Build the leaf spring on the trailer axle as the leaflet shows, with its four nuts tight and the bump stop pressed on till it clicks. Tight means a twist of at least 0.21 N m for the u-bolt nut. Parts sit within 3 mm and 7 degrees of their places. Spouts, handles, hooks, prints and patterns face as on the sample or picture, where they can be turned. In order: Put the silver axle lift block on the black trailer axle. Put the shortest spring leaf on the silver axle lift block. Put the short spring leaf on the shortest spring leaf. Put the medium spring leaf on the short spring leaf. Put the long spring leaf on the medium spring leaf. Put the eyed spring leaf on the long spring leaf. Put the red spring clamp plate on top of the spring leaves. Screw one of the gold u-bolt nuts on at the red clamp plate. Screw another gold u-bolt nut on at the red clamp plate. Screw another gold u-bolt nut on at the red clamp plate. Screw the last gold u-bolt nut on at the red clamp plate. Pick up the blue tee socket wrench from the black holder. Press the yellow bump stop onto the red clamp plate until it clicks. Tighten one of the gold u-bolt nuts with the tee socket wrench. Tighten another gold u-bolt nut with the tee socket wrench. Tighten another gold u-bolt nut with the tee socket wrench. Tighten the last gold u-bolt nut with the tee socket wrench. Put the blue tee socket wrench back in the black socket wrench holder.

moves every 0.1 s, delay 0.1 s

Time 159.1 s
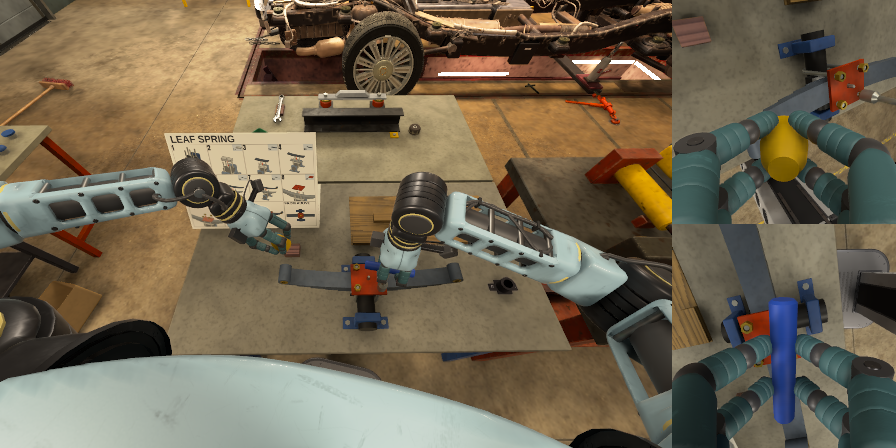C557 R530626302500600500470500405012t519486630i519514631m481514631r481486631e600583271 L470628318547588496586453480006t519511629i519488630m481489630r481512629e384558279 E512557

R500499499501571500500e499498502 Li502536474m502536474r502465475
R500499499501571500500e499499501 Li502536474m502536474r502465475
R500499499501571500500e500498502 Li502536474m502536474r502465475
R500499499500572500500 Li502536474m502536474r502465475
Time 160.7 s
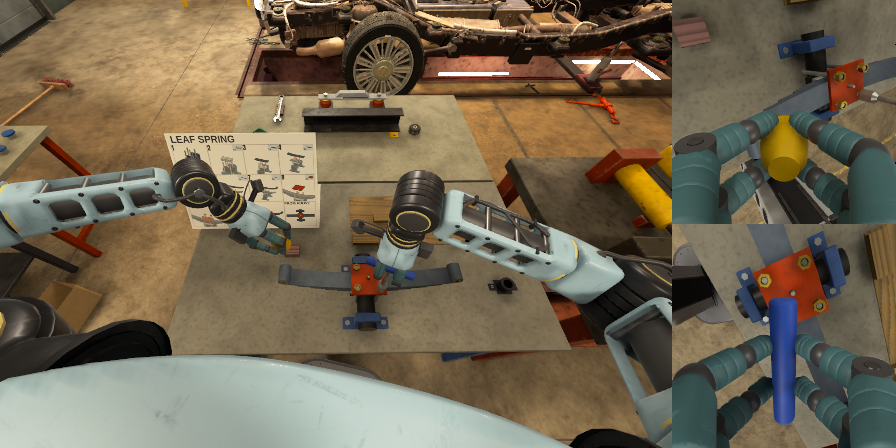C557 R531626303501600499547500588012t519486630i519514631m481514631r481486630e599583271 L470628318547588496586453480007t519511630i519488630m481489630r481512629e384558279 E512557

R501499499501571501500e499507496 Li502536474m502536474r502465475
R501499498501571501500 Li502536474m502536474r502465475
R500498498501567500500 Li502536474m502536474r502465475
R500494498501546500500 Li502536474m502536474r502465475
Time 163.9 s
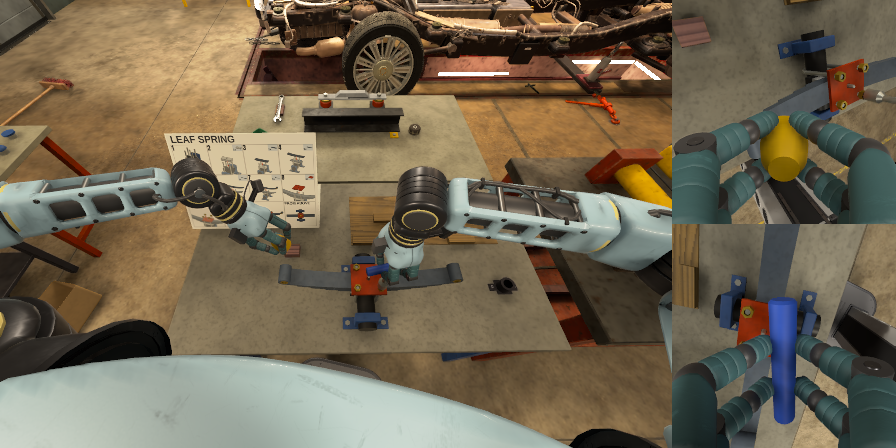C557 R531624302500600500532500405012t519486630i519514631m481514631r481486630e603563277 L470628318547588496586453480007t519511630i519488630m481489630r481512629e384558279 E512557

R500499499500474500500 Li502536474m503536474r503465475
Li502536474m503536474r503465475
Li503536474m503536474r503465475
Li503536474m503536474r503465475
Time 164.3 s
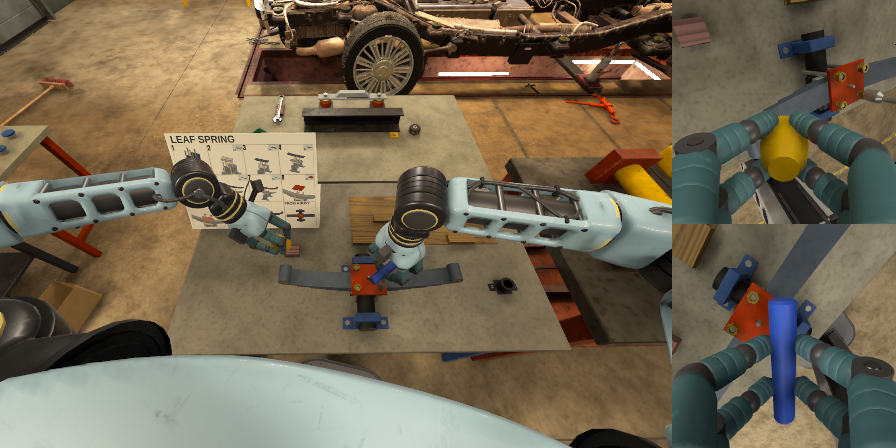C557 R531624302500600500561500420012t519486630i519514631m481514631r481486630e603562277 L470628318547588496586453480007t519511630i519488630m481489630r481512629e384558279 E512557

Li503536474m503536474r503465475
R501499497500502500500 Li503536474m503536474r503465475
R501500496500505500500 Li503536474m503536474r503465475
R501500496500506500500 Li503536473m503536473r503465474
Li503536473m503536473r503465474
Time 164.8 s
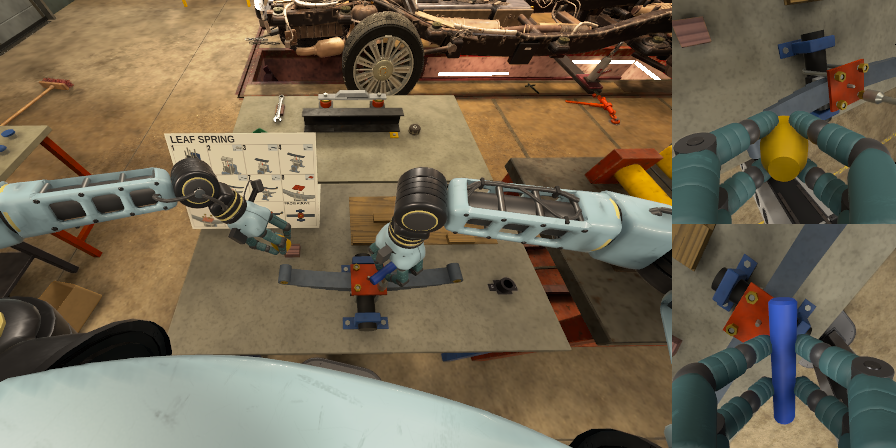C557 R531624302500600500558500419012t519486630i519514631m481514631r481486630e603562277 L470628318547588496586453480007t519511630i519488630m481489630r481512629e384558279 E512557

R501501498t500523489i501459469m501460470 Li503536474m503536474r503465475
R501505498 Lt498477488i503536474m503536474r503465475
R501507498500513500500 Li503536474m503536474r503465475
R501505499501536500500 Li503536474m503536474r503465475
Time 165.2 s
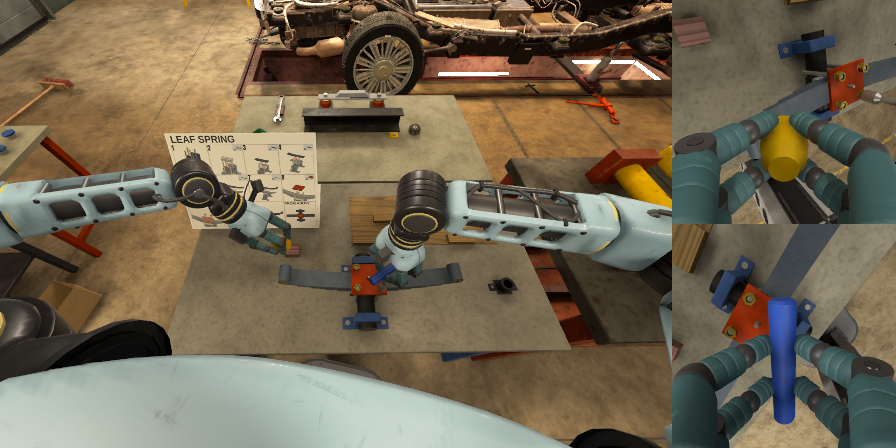C557 R531625302500600500555500417012t519486630i519514631m481514631r481486630e603563277 L470628318547588496586453480007t519511630i519488630m481489630r481512629e384558279 E512557

R500502499501558500500 Li503536473m503536474r503465474
R500500499501570500500e499507499 Li503536473m503536474r503465474
R500499499500574500500 Li503536473m503536474r503465474
R500499500500576500500 Li503536473m503536474r503465474
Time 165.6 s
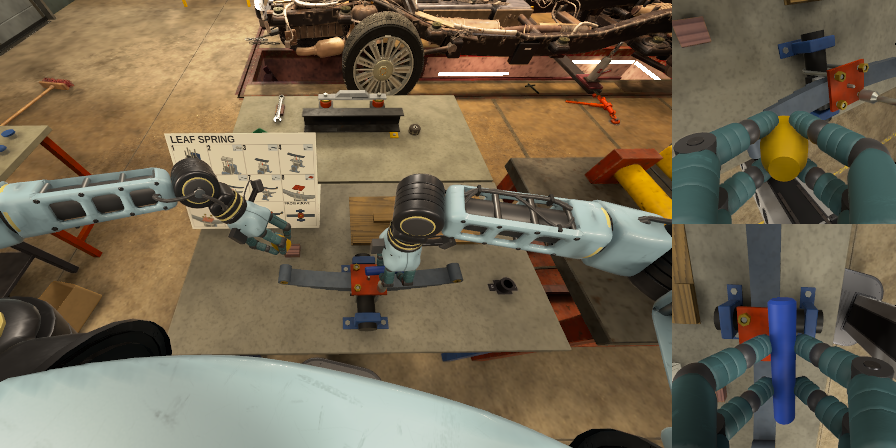C557 R531626302500600500495500400012t519485630i519513631m481514631r481486630e603565277 L470628318547588496586453480007t519511630i519488630m481489630r481512629e384558279 E512557

R500499500501576500500 Li503536473m503536474r503465474
R500499500501576500500 Li503536473m503536474r503465474
R500499499501576500500 Li503536473m503536474r503465474
R500499500501576500500e499509498 Li503536473m503536474r503465474
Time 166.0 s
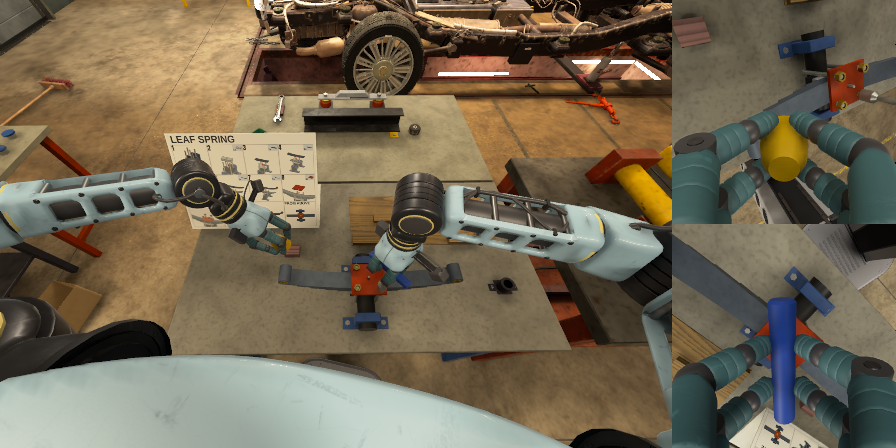C557 R530626302500600500419500441012t519485630i519513631m481514631r481486630e602569276 L470628318547588496586453480007t519511630i519488630m481489630r481512629e384558279 E512557

R500499499501576500500 Li503536473m503536474r503465474
R500499500501576500500 Li503536473m503536474r503465474
R501499499501576501500 Li503536473m503536474r503465474
R501499500501576501500 Li503536473m503536474r503465474
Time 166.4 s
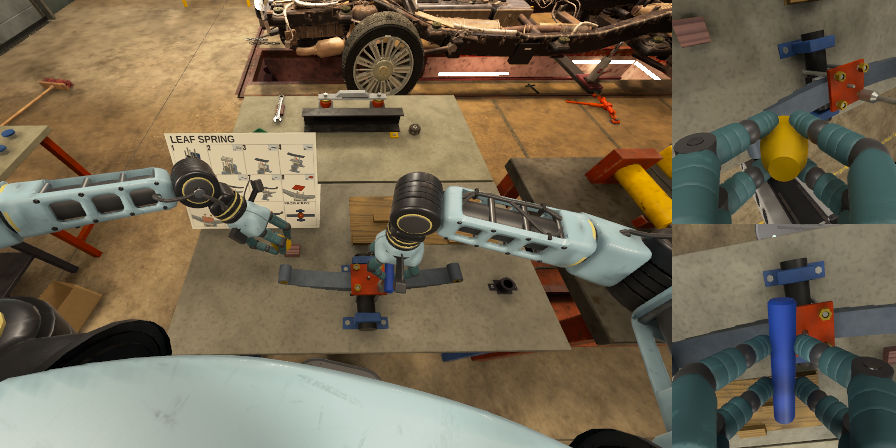C557 R530626302501600500403501525012t519485630i519513631m481514631r481486630e601572275 L470628318547588496586453480007t519511630i519488630m481489630r481512629e384558279 E512557

R501499499501576501500e498511496 Li503536473m503536474r503465474
R501499499501576500500 Li503536473m503536474r503465474
R501499499501576500500 Li503536473m503536474r503465474
R501499499501576500500 Li503536473m503536474r503465474
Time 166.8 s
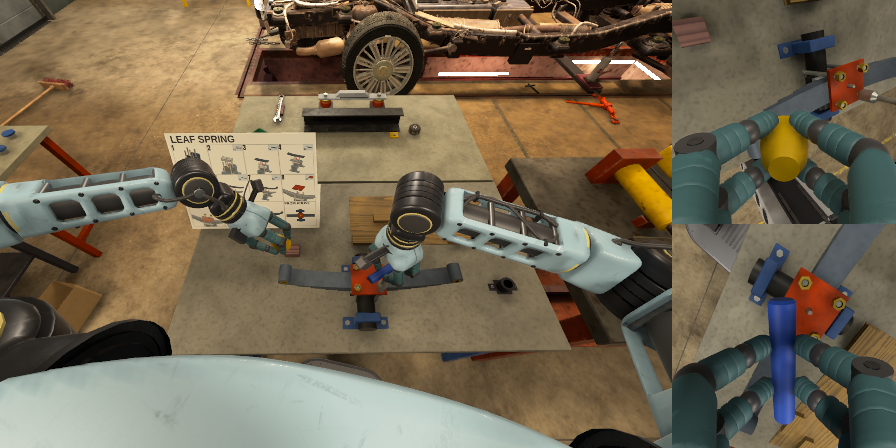C557 R530626303500600500458500591012t519485630i519513631m481514631r481486630e601577274 L470628318547588496586453480007t519511630i519488630m481489630r481512629e384558279 E512557

R501499499501576501500 Li503536473m503536474r503465474
R501499499501576501500e497514494 Li503536473m503536474r503465474
R501499498501576500500 Li503536473m503536474r503465474
R501499498501575500500e499505498 Li503536473m503536474r503465474
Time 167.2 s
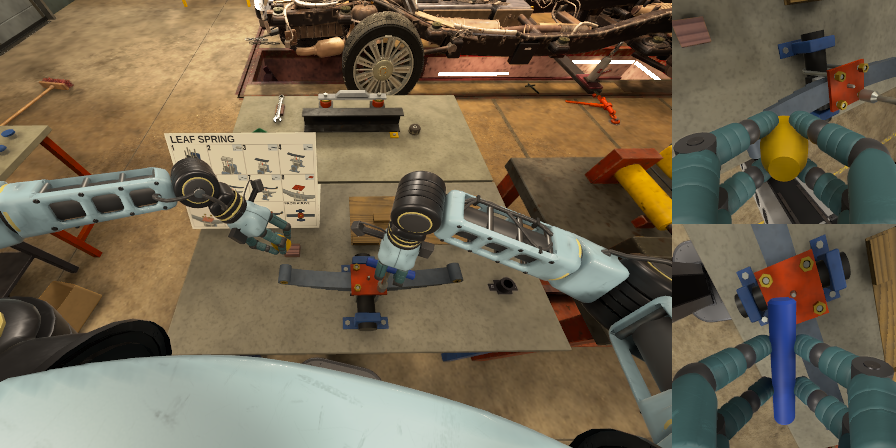C557 R531626303500600500544500590012t519485630i519513631m481514631r481486630e600582272 L470628318547588496586453480007t519511630i519488630m481489630r481512629e384558279 E512557

R501500498501576500500e499504498 Li503536473m503536474r503465474
R501499499501576500500 Li503536473m503536474r503465474
R501497498501561500500 Li503536473m503536474r503465474
R501492498 Li503536473m503536474r503465474
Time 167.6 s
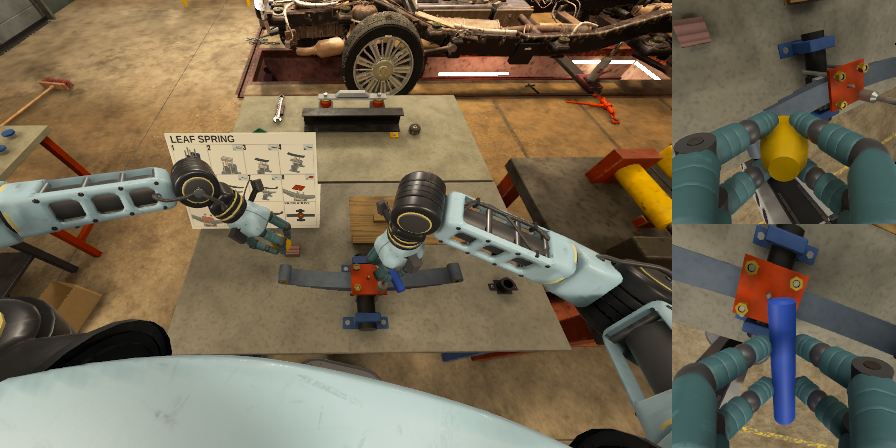C557 R531626302500600500597500524012t519485630i519513631m481514631r481486630e599584271 L470628318547588496586453480007t519511630i519488630m481489630r481512629e384558279 E512557

R501490498501500500500 Li503536473m503536474r503465474
R500492499500467500500 Li503536473m503536474r503465474
R501496499500445500500e505485506 Li503536473m503536474r503465474
R501498499500434500500e506482507 Li503536473m503536474r503465474
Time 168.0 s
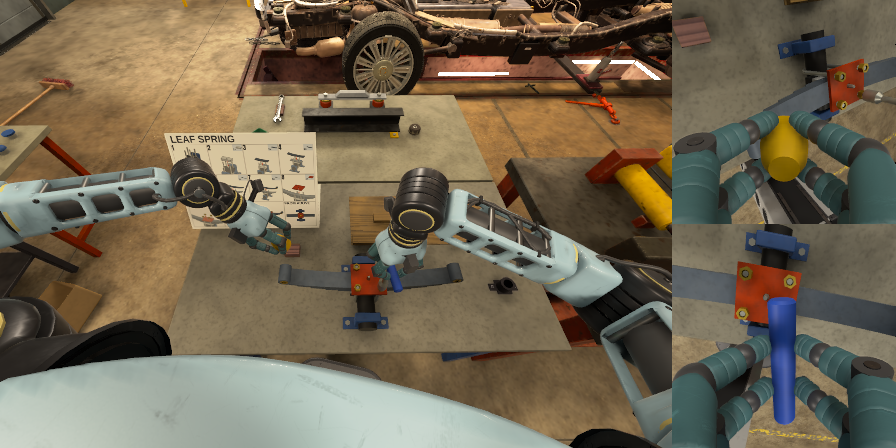C557 R531624302500600500596499527012t519485630i519513631m481514631r481486630e598585271 L470628318547588496586453480007t519511630i519488630m481489630r481512629e384558279 E512557

R501498499500430500500 Li503536473m503536474r503465474
R501498498499429500500 Li503536473m503536474r503465474
R501498498499429500500 Li503536473m503536474r503465474
R501499498499429500500 Li503536473m503536474r503465474
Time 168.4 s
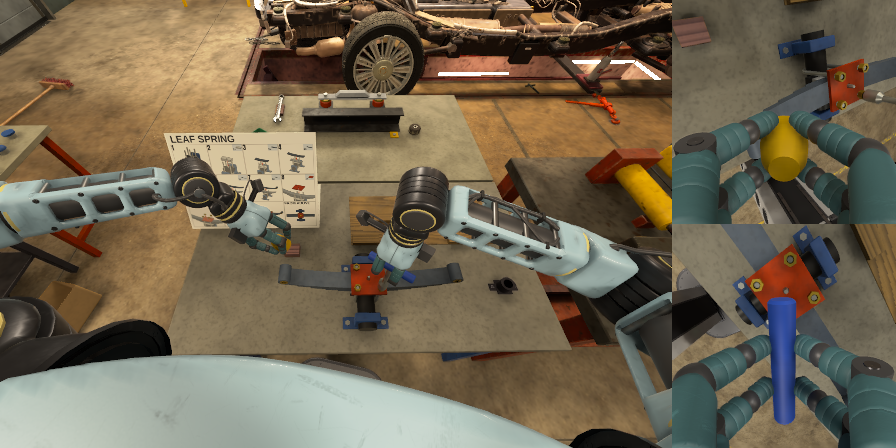C557 R531624302500600500547500588012t519485630i519513631m481514631r481486630e600579272 L470628318547588496586453480007t519511630i519488630m481489630r481512629e384558279 E512557

R501499499500429500500 Li503536473m503536474r503465474
R500499499500429500500 Li503536473m503536474r503465474
R501499499500430500500e501486505 Li503536473m503536474r503465474
R501499498499430500500 Li503536473m503536474r503465474
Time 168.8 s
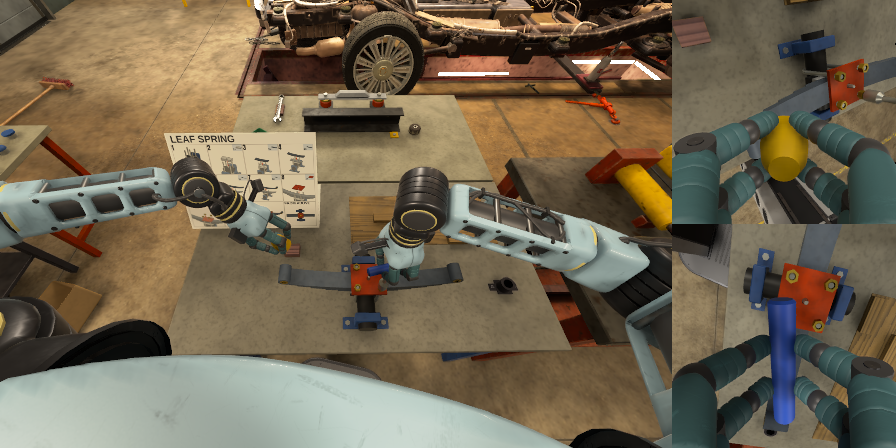C557 R531624302500600500467500594012t519485630i519513631m481514631r481486630e601576274 L470628318547588496586453480007t519511630i519488630m481489630r481512629e384558279 E512557

R501499498499429500500 Li503536473m503536474r503465474
R500498499499429500500 Li503536473m503536474r503465474
R501499499500429500500 Li503536473m503536474r503465474
R500498499500429500500e501487504 Li503536473m503536474r503465474
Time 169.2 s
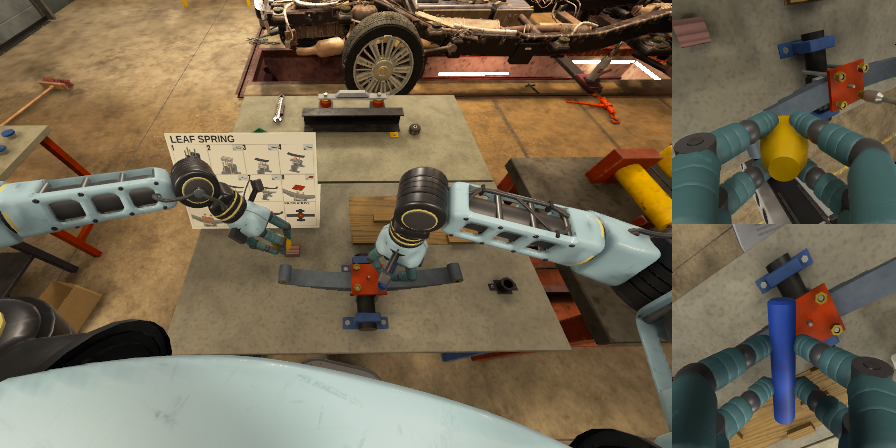C557 R531624302500600500408500540012t519485630i519513631m481514631r481486630e602572275 L470628318547588496586453480007t519511630i519488630m481489630r481512629e384558279 E512557

R501499498500429500500 Li503536473m503536474r503465474
R501498499500429499500 Li503536473m503536474r503465474
R501499498500429499500i501460470m501460470 Li503536473m503536474r503465474
R500499499500429500500 Li503536473m503536474r503465474
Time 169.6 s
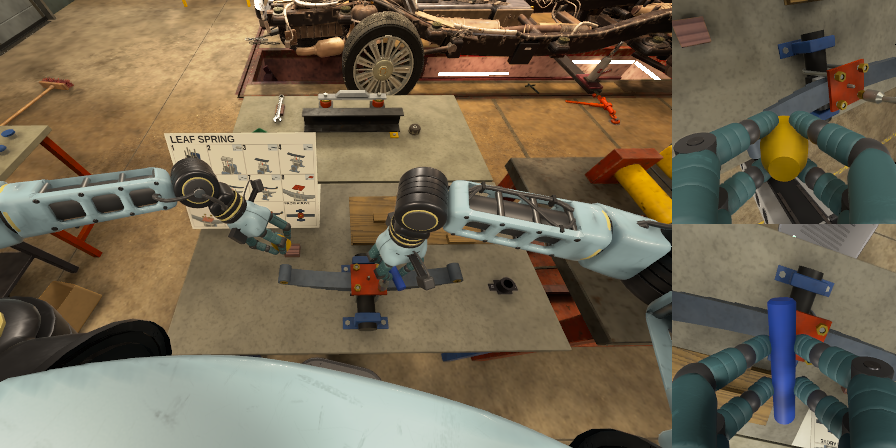C557 R531624302500600500409500459012t519485630i519513631m481514631r481486630e603568276 L470628318547588496586453480007t519511630i519488630m481489630r481512629e384558279 E512557

R500499498499429500500 Li503536473m503536474r503465474
R500498499499429500500 Li503536473m503536474r503465474
R501499498500429500500e499489503 Li503536473m503536474r503465474
R501499498500429500500 Li503536473m503536474r503465474
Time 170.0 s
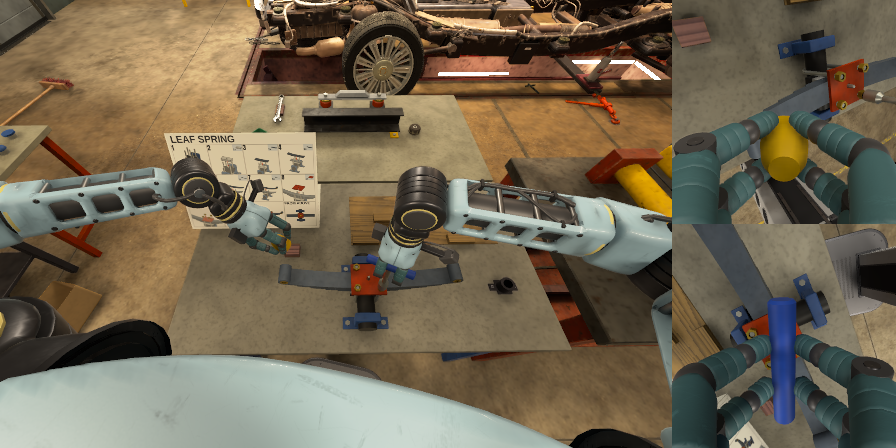C557 R531624302500600499468500405012t519485630i519513631m481514631r481486630e603565277 L470628318547588496586453480007t519511630i519488630m481489630r481512629e384558279 E512557

R501499499500429500500 Li503536473m503536474r503465474
R501498499500429500500 Li503536473m503536474r503465474
R501498499500441500500 Li503536473m503536474r503465474
R501499498500463500500 Li503536473m503536474r503465474
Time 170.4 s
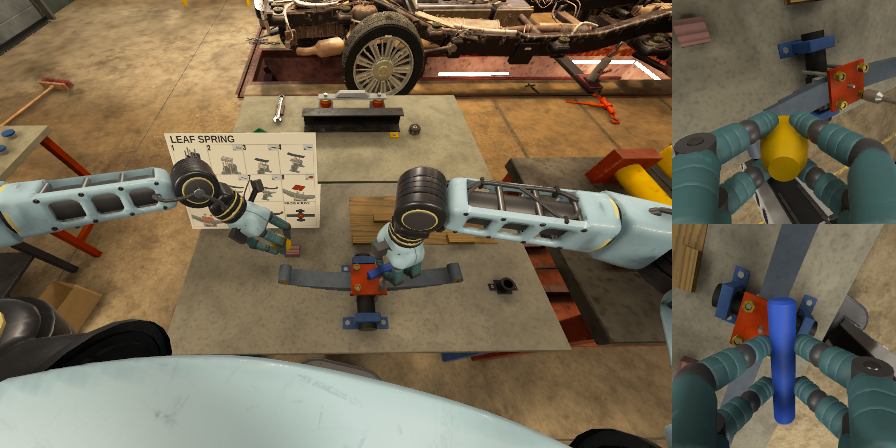C557 R531624302500600500548500412012t519485630i519513631m481514631r481486630e603562277 L470628318547588496586453480007t519511630i519488630m481489630r481512629e384558279 E512557

Li503536473m503536474r503465474
Li503536473m503536474r503465474
Li503536473m503536474r503465474
Li503536473m503536474r503465474
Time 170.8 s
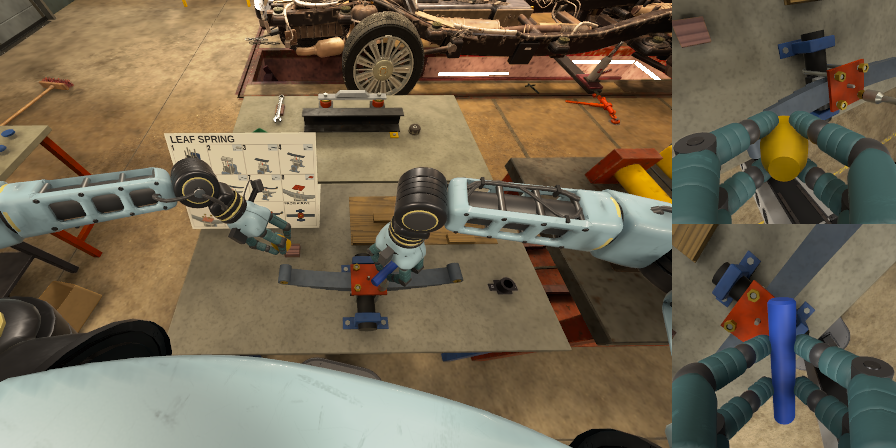C557 R531624302500600500566500425012t519485630i519513631m481514631r481486630e603561277 L470628318547588496586453480007t519511630i519488630m481489630r481512629e384558279 E512557

Li503536473m503536474r503465474
R500499498500503500500 Li503536473m503536474r503465474
R500500498500506500500 Li503536473m503536474r503465474
R500504498 Li503536473m503536474r503465474
R500507498500507500500 Li503536473m503536474r503465474
R500506498501524500500 Li503536473m503536474r503465474
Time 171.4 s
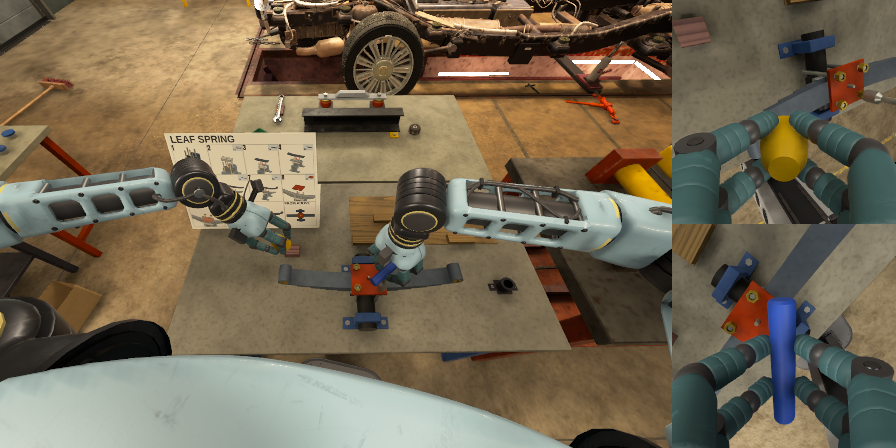C557 R531624302500600500563500422012t519485630i519513631m481514631r481486630e603562277 L470628318547588496586453480007t519511630i519488630m481489630r481512629e384558279 E512557

R500503498501545500500e500505499 Li503536473m503536474r503464474
R501501499501561500500 Li503536473m503536474r503464474
R501500499501568501500 Li503536473m503536474r503465474
R501499499500570501500 Li503536473m503536474r503465474
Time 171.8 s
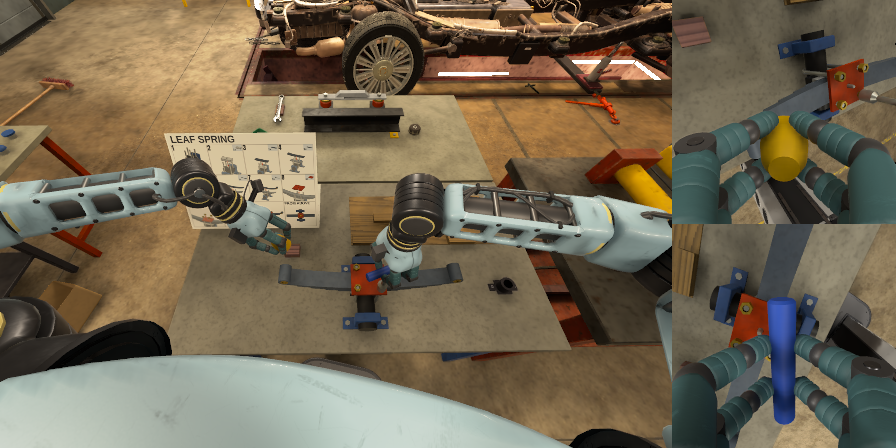C557 R531626302501600500526500403012t519485630i519513631m481514631r481486630e602564277 L470628318547588496586453480007t519511630i519488630m481489630r481511629e384558279 E512557

R500499499500571500500 Li503536473m503536474r503465474
R500499499500571500500e499508499 Li503536473m503536474r503464474
R500499499501571500500 Li503536473m503536474r503464474
R500499499501571500500 Li503536473m503536474r503464474
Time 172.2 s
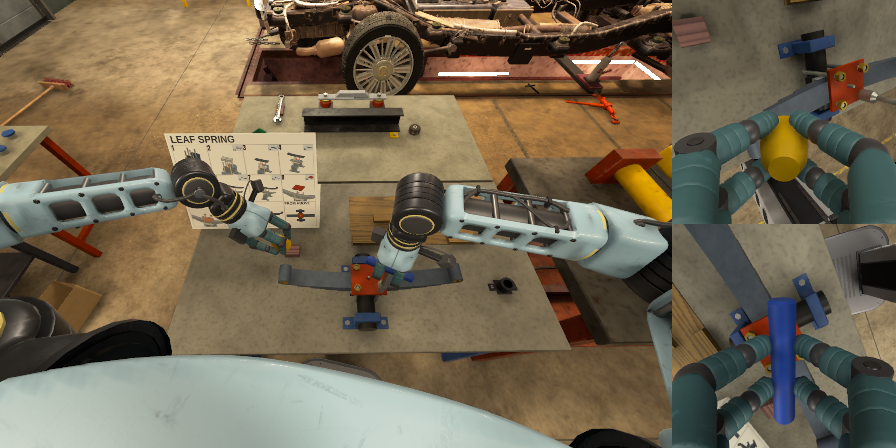C557 R531626302500600500447500415012t519485631i519513631m481514631r481486630e602567276 L470628318547588496586453480007t519511630i519488630m481489630r481512629e384558279 E512557

R500499499501571500500 Li503536473m503536474r503465474
R500499499501571500500 Li503536473m503536474r503465474
R500499499501571500500 Li503536473m503536474r503464474
R500499499501571501500e499509497 Li503536473m503536474r503464474
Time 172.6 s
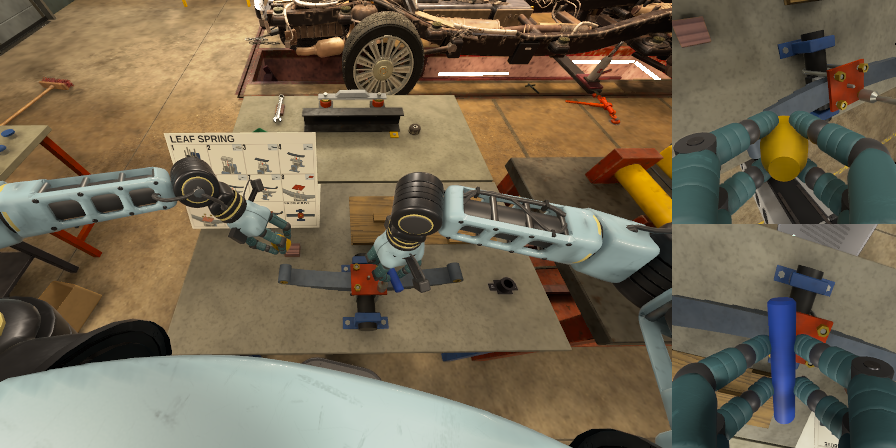C557 R530626302501600500402501481012t519485630i519513631m481514631r481486630e602570276 L470628318547588496586453480007t519511630i519488630m481489630r481512629e384558279 E512557

R501499499501571501500 Li503536473m503536474r503464474
R501499500501571501500 Li503536473m504536474r503464474
R501499499501571501500 Li503536473m504536474r503464474
R501499499501571500500 Li503536473m504536474r503464474
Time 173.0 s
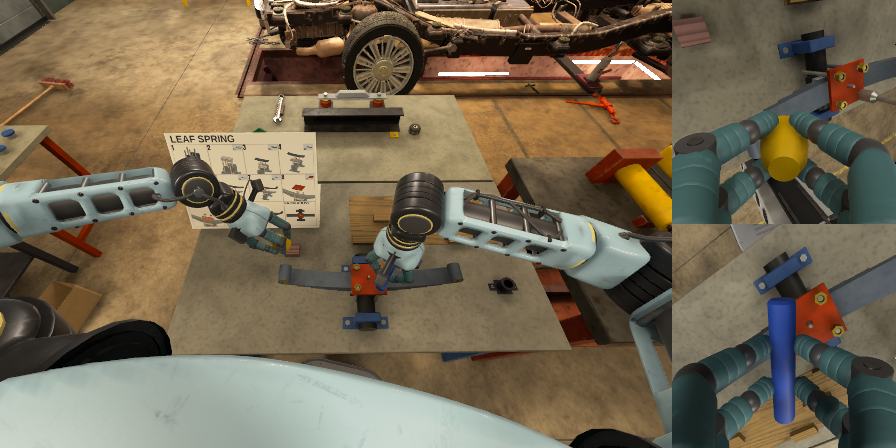C557 R530626302500600500420500560012t519485630i519513631m481514631r481486630e601574274 L470628318547588496586453480007t519511630i519488630m481489630r481511629e384558279 E512557

R501499499501571500500e497511496 Li503536473m504536474r503464474
R501500499501571500500 Li503536473m504536474r503464474
R501500499501571501500 Li503536473m504536474r503464474
R501499499501571501500 Li503536473m504536474r503464474
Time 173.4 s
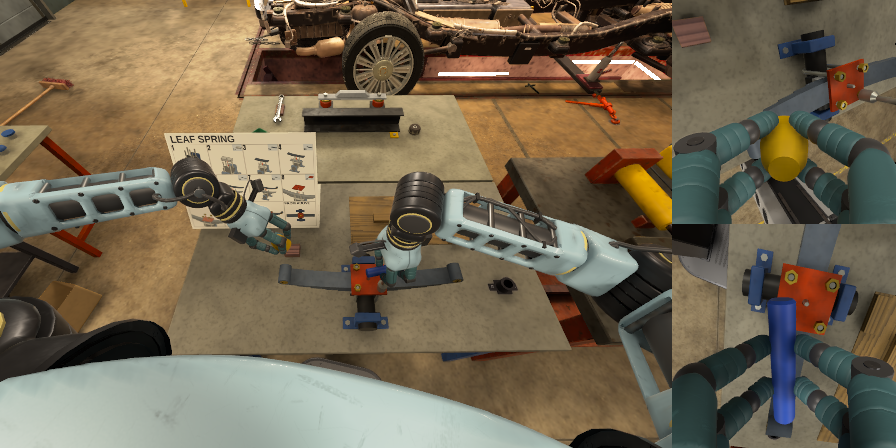C557 R531626303500600500490500599012t519485630i519513631m481514631r481486630e601579273 L471628318547588496586453480007t519511630i519488630m481489630r481511629e384558279 E512557

R501499499501571501500e496513495 Li503536473m504536474r504464474
R501499499501571500500 Li504536473m504536474r504464474
R501499498501571500500e499504498 Li504536473m504536474r504464474
R501499498501571500500e499503499 Li504536473m504536474r504464474
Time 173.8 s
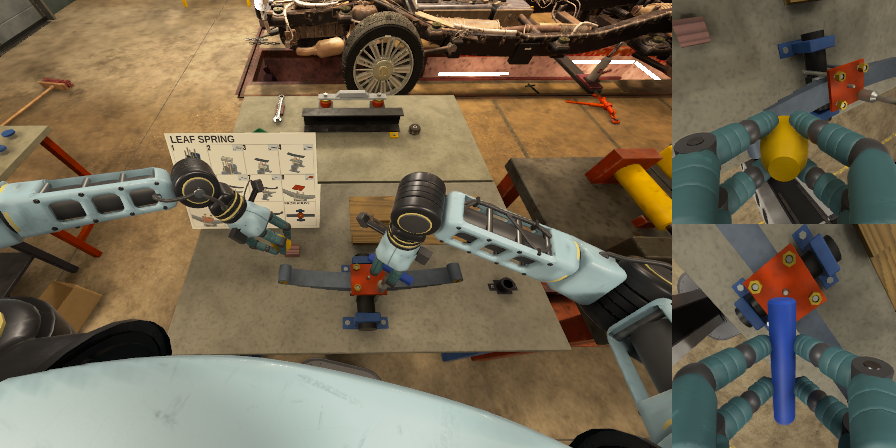C557 R531626303500600500566500575012t519485631i519513631m481514631r481486630e599583271 L470628318547588496586453480007t519511630i519488630m481489630r481511629e384558279 E512557

R501498498501567500500 Li504536473m504536474r504464474
R501494498501545500500 Li504536473m504536474r504464474
R501489499501517500500 Li504536473m504536474r504464474
R501490499500482500500i501460470m501460470r501539471 Li504536473m504536474r504464474
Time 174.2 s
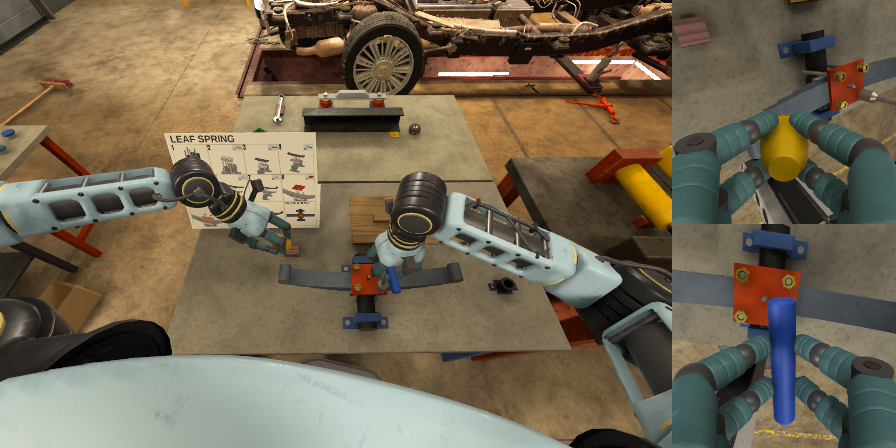C557 R531626302500600500600500510012t519485631i519513631m481514631r481486630e599585270 L471628318547588496586453480007t519511630i519488630m481489630r481511629e384558279 E512557

R501493499500455500500 Li504536473m504536474r504464474
R501497498500438500500e505484506 Li504536473m504536474r504464474
R501498498500432500500 Li504536473m504536474r504464474
R500499498500430500500 Li504536473m504536474r504464474
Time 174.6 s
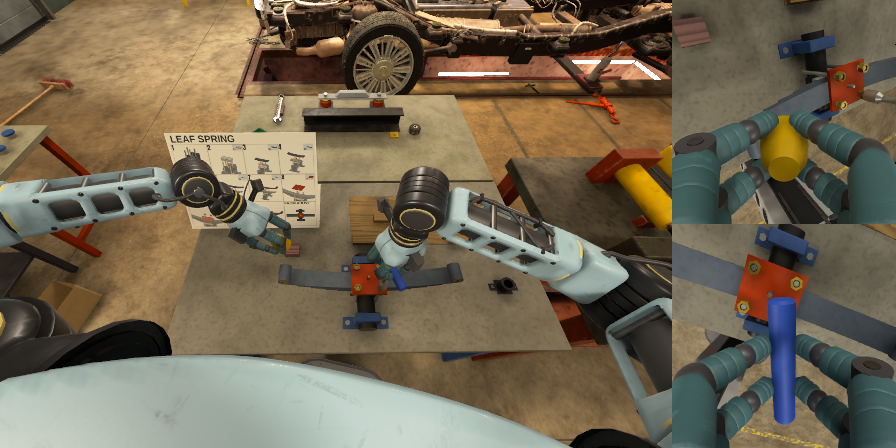C557 R531624302500600500589500545012t519485631i519513631m481514631r481486630e600582271 L471628318547588496586453480007t519511630i519488630m481489630r481511629e384558279 E512557

R500499499499429500500 Li504536473m504536474r504464474
R501499499499429500500 Li504536473m504536474r504464474
R501499499500429500500e503485505 Li504536473m504536474r504464474
R501499498500429500500 Li504536473m504536474r504464474
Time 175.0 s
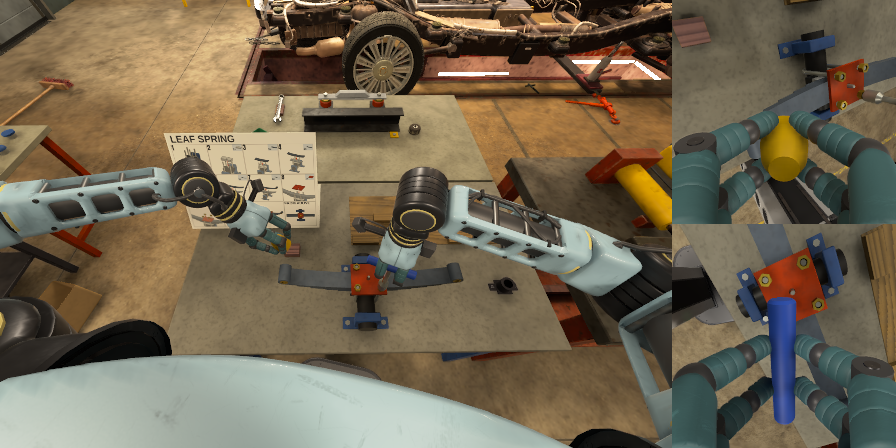C557 R531624302500600500528500596012t519485631i519513631m481514631r481486630e601577273 L470628318547588496586453480007t519511630i519488630m481489630r481511629e384558279 E512557

R501498499500429500500 Li504536473m504536474r504464473
R501498499499429500500 Li504536473m504536474r504464473
R501499498499429500500 Li504536473m504536474r504464474
R501499499500429500500 Lt497477488i504536473m504536474r504464474
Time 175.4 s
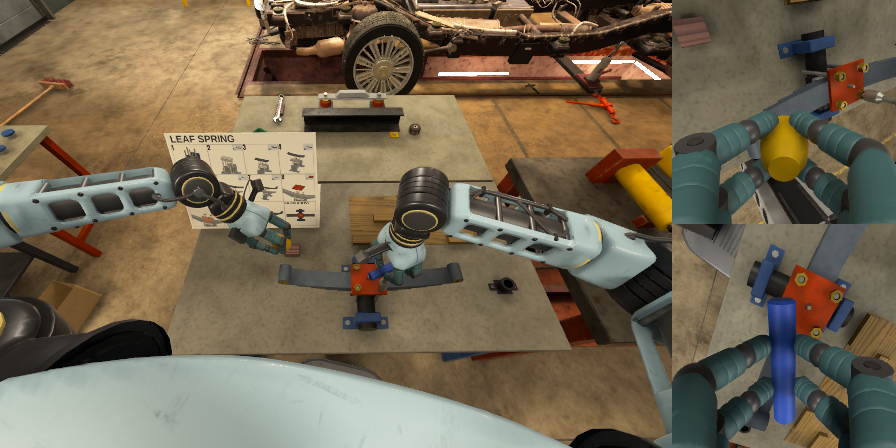C557 R531624302500600500448500586012t519485631i519513631m481514631r481486630e602573274 L470628318547588496586453480007t519511630i519488630m481489630r481511629e384558279 E512557

R501499498500429499500e501487504 Li504536473m504536474r504464474
R500498499500429500500 Li504536473m504536474r504464473
R500499498499429499500 Li504536473m504536474r504464473
R500499499499429500500 Li504536473m504536474r504464473
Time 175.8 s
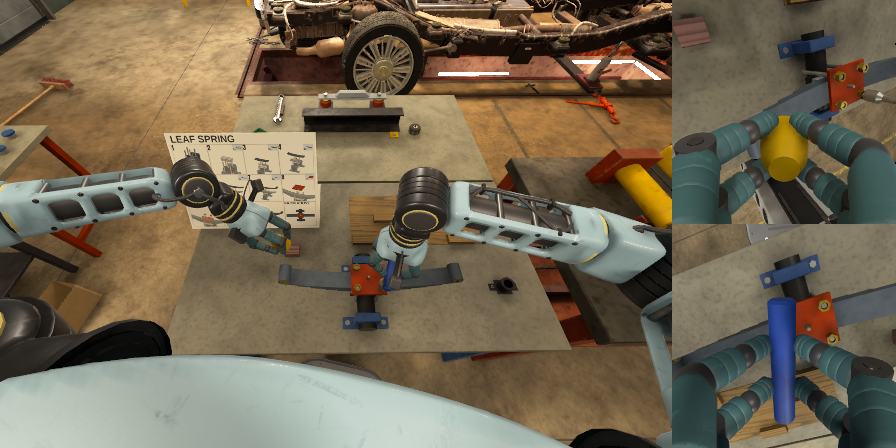C557 R531624302500600500402500520012t519485631i519513631m481514631r481486630e603569275 L470628318547588496586453480007t518511630i519489629m481489630r481511629e384558279 E512557

R501499498500429500500 Li504536473m504536474r504464473
R501498499500429500500 Li504536473m504536474r504464473
R501498498500429500500e500489503 Li504536473m504536474r504464473
R500498499500429500500 Li504536473m504536474r504464473
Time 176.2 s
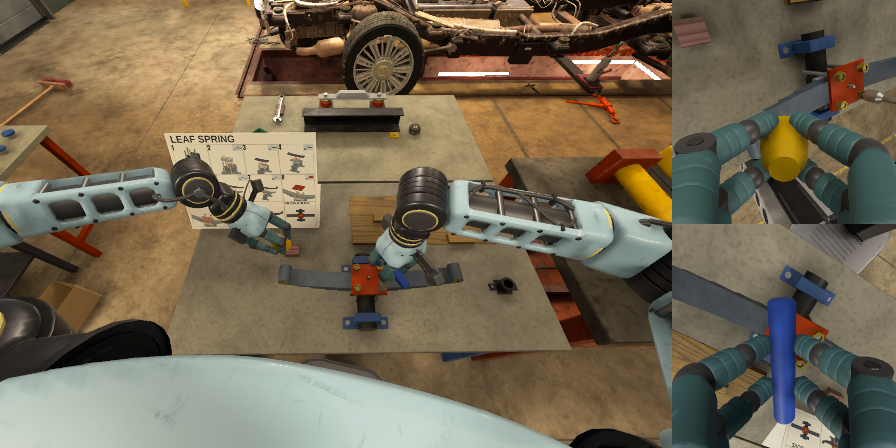C557 R531624302500600500419500441012t519485631i519513631m481514631r481486630e603567276 L471628318547588496586453480007t518511630i519489629m481489630r481511629e384558279 E512557

R501499498500429500500 Li504536473m504536474r504464473
R501499499500429500500 Li504536473m504536474r504464473
R501499498500429500500 Li504536473m504536474r504464473
R501499498500429500500 Li504536473m504536474r504464473
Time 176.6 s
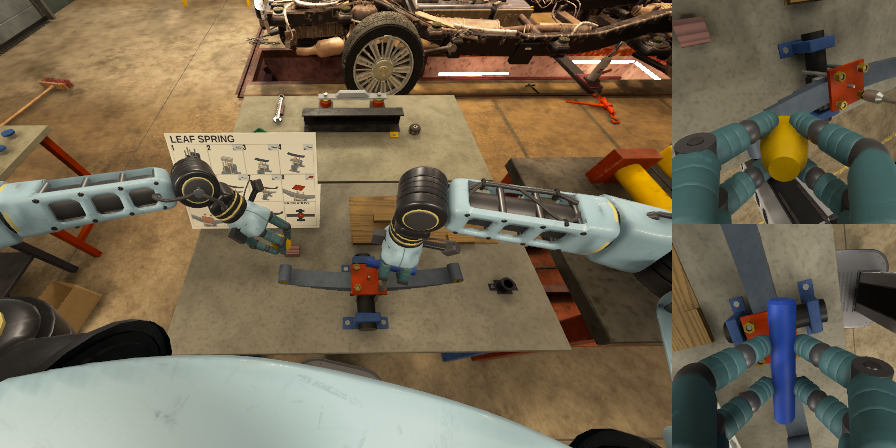C557 R531624302500600500489500401012t519485631i519513631m481514631r481486630e603563277 L471628318547588496586453480007t518511630i519489629m481489630r481511629e384558279 E512557

R500498498500433500500e498490503 Li504536473m504536474r504464473
R500499499500452500500 Li504536473m504536474r504464473
R501499499500474500500 Li504536473m504536474r504464473
R501499499 Li504536473m504536474r504464473
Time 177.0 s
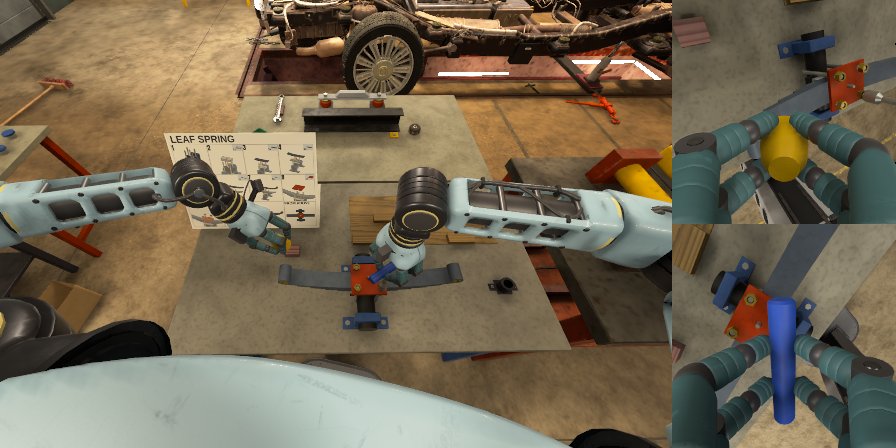C557 R531624302500600500560500420012t519485631i519513631m481514631r481486630e603561278 L470628318547588496586453480007t518511630i519489629m481489630r481511629e384558279 E512557

Li504536473m504536474r504464473
Li504536473m504536474r504464473
Li504536473m504536474r504464473
R500499498500501500500 Li504536473m504536474r504464473
R500501498500504500500 Li504536473m504536474r504464473
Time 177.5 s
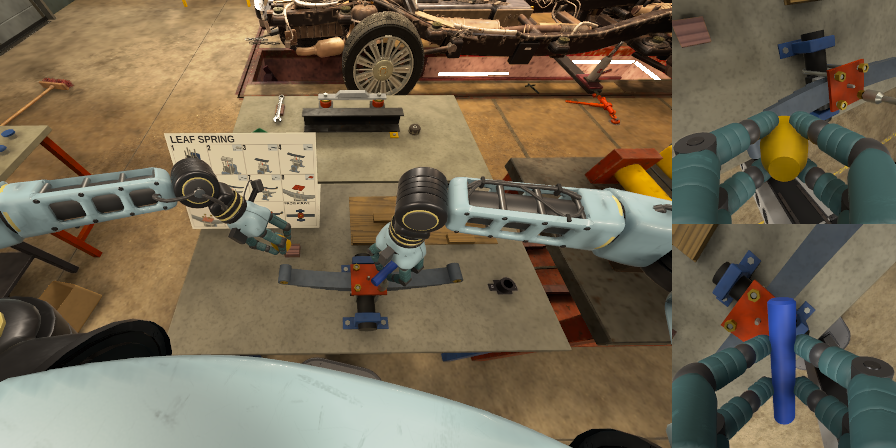C557 R531624302500600500566500425012t519485631i519513631m481514631r481486630e603561278 L470628318547588496586453480007t518511630i519489629m481489630r481511629e384558279 E512557

R500503498500505500500 Li504536473m504536474r504464473
R500507498 Li504536473m504536474r504464473
R501507499501514500500 Lt498477487i504536473m504536474r504464473
R501505499501535500500 Li504536473m504536474r504464473
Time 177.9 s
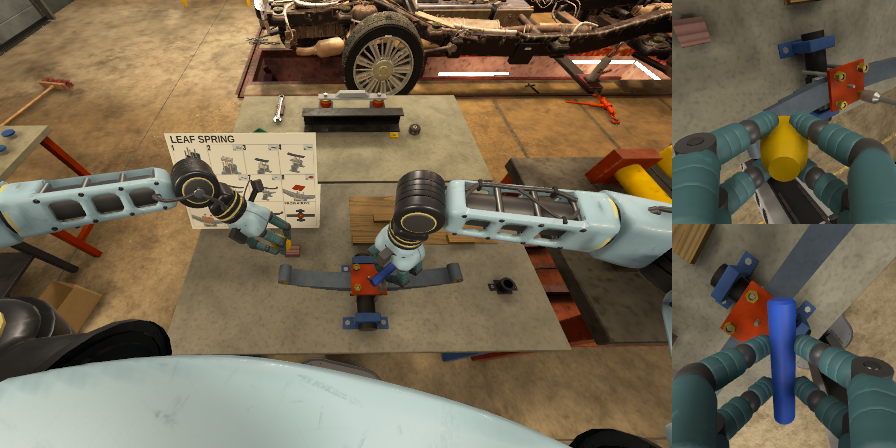C557 R531626302500600500562500422012t519485631i519513631m481514631r481486630e603561278 L470628318547588496586453480007t518511630i519489629m481489630r481511629e384558279 E512557

R501501498501555500500 Li504536473m504536474r504464473
R500500498500566500500 Li504536474m504536475r504464474
R500499498500569500500 Li504536474m504536475r504464474
R500499499501570500500e499507499 Li504536473m504536474r504464473
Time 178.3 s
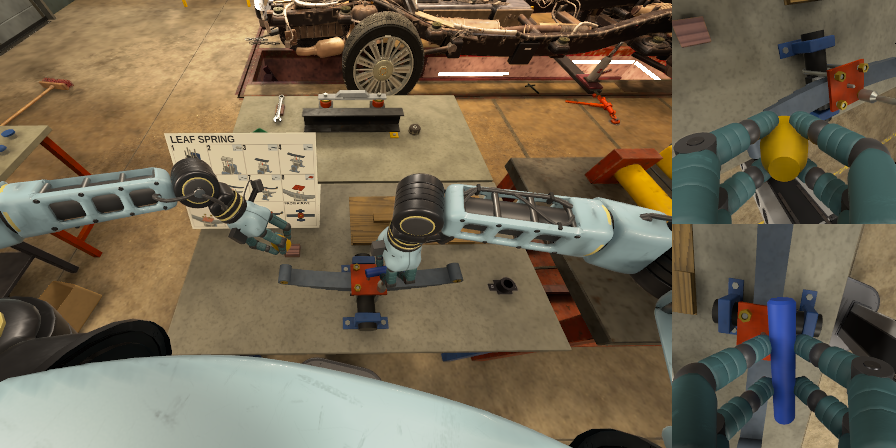C557 R531627302500600500507500400012t519485631i519513631m481514631r481486630e603564277 L470628318547588496586453480007t518511630i519488629m481489630r481511629e384558279 E512557

R500499499501571500500 Li504536473m504536474r504464473
R500499499501571500500 Li504536473m504536474r504464473
R500499499500571500500 Li504536474m504536475r504464474
R500499499500571500500 Li504536474m504536475r504464474
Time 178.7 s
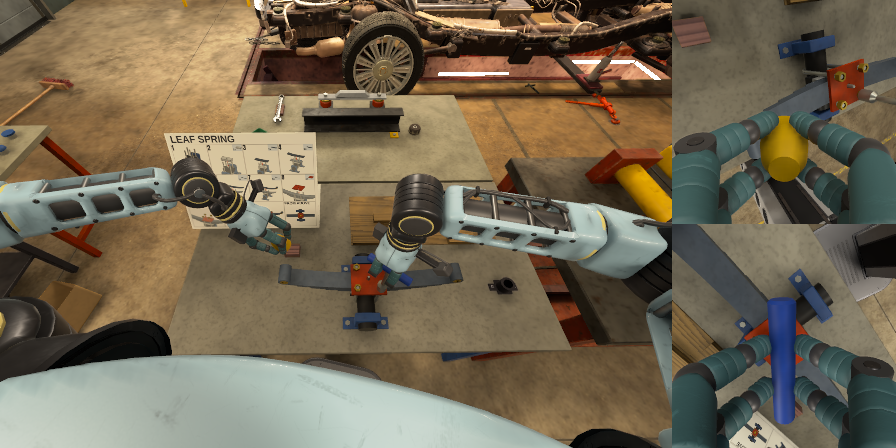C557 R530627302500600500431500427012t519485631i519513631m481514631r481486630e602567276 L470628318547588496586453480007t518511630i519489629m481489630r481511629e384558279 E512557

R500499499501571500500e499509498 Li504536473m504536474r503464473
R500499499501571500500 Li504536473m504536474r503464473
R501499499501571500500 Li504536473m504536474r503464473
R501499499501571501500 Li504536474m504536475r503464474
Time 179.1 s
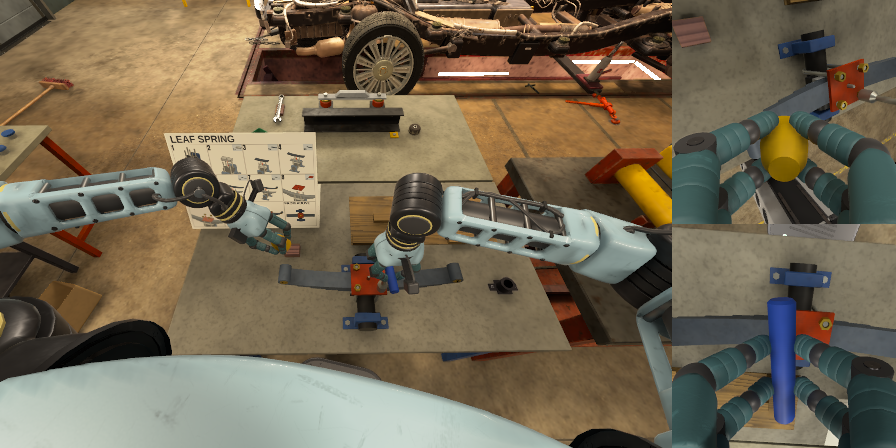C557 R530627302501600500400501501012t519485631i519513631m481514631r481486630e602571276 L470628318547588496586453480007t518511630i519489629m481489630r481511629e384558279 E512557

R501499499501571501500 Li504536474m504536475r503464474
R501499500501571501500e499510496 Li503536473m504536474r503464473
R501499500501572500500 Li503536473m504536474r503464473
R501499499501572500500 Li503536474m504536475r503464474
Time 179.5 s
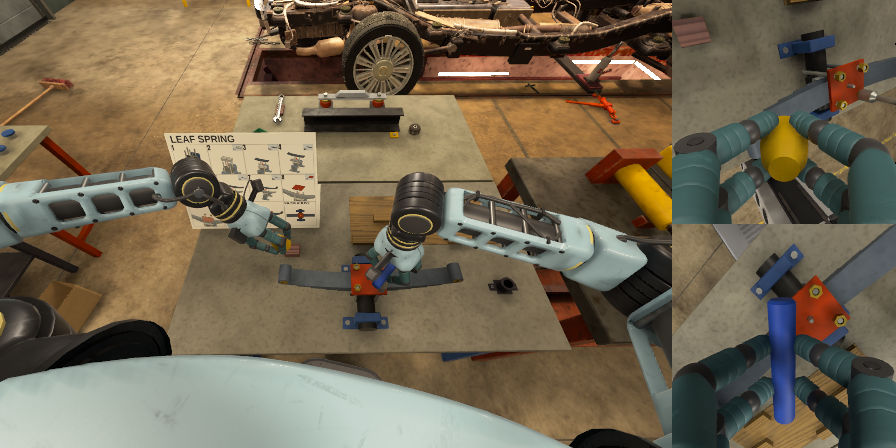C557 R530627302500600500433500575012t519485631i519513631m481514631r481486630e601575274 L470628318547588496586453480007t518511630i519489629m481489630r481511629e384558279 E512557

R501499499501571500500 Li503536474m504536475r503464474
R501500499501571500500 Li503536473m504536474r503464473
R501500499501571500500e497512495 Li503536473m504536474r503464473
R501499499501571500500 Li503536474m504536475r503464474
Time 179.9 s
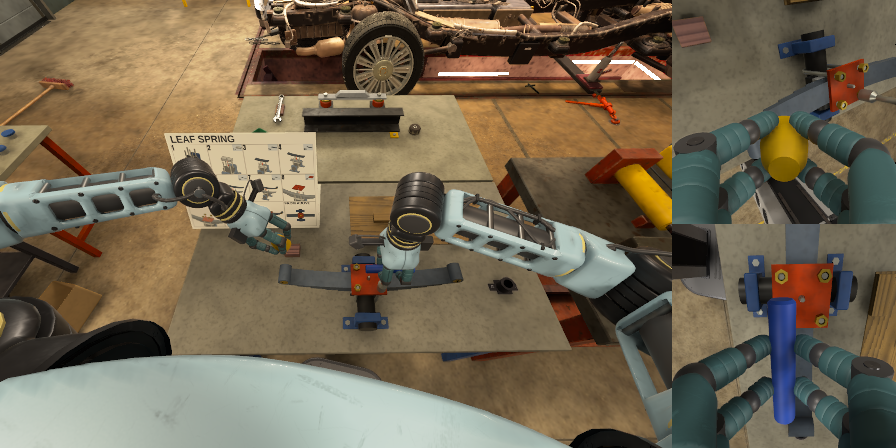C557 R531627303500600500510500599012t519485631i519513631m481514631r481486630e600579273 L471628318547588496586453480007t518511630i519489629m481489630r481511629e384558279 E512557

R501499499501571500500 Li503536474m504536475r503464474
R501499498501571500500 Li503536474m504536475r503464474
R501499498501571500500e496514494 Li503536473m504536474r503464473
R501499498501571500500 Li503536473m504536474r503464473
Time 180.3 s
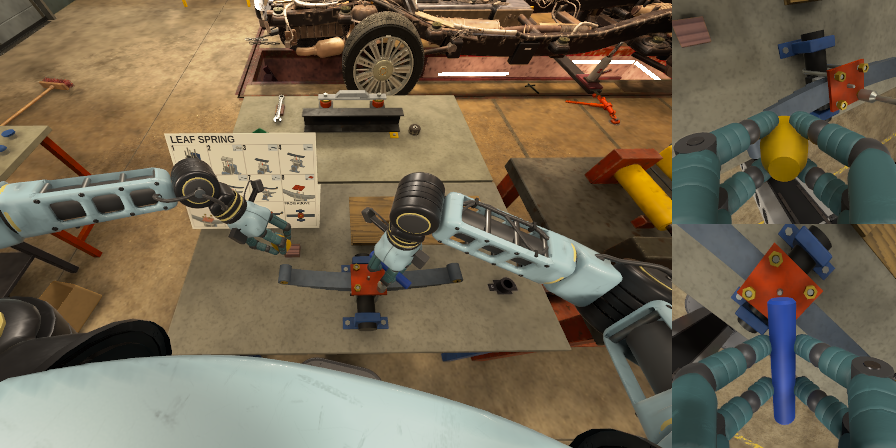C557 R531627303500600499580500560012t519485631i519513631m481514631r481486630e599584271 L470628318547588496586453480007t518511630i519488629m481489630r481511629e384558279 E512557

R501496498501557500500 Li503536474m504536475r503464474
R501490498501533500500 Li503536474m503536475r503464474
R501488498501499500500 Li503536474m503536474r503464473
R501491499501467500500e507481509 Li503536474m503536474r503464473
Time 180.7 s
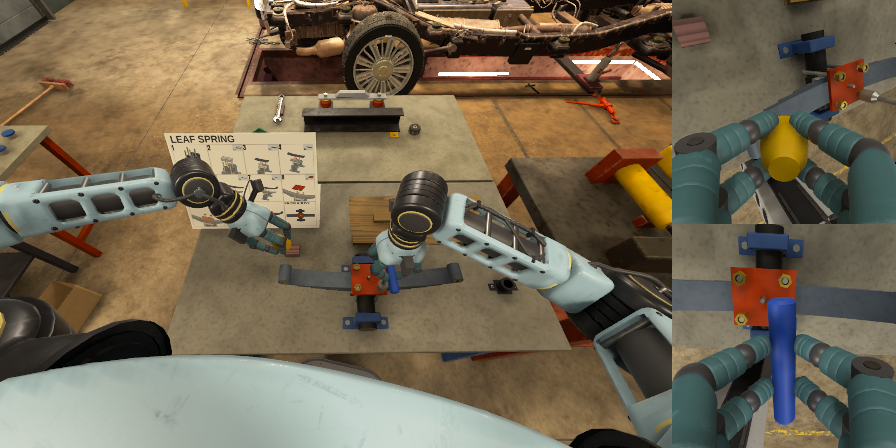C557 R531625302500600500600500506012t519485631i519513631m481514631r481486630e598588269 L471628318547588496586453480007t518511630i519488629m481489630r481511629e384558279 E512557

R501495499500445500500e509474511 Li503536474m503536475r503464474
R501498499500434500500e509474510 Li503536474m503536475r503464474
R501498498499430500500i501461471m501460470r501539470 Li503536474m503536474r503464473
R501499498500429500500 Li503536474m503536474r503464473
